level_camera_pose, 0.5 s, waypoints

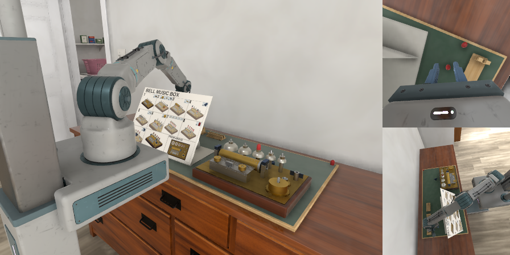R -103 395 1301, -27 96 8, 27 0 96, 36. Base. Camera 462, 0 31 95, 100 0 0
R474599575473596508527500596036 B500500500

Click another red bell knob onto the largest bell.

R477608576
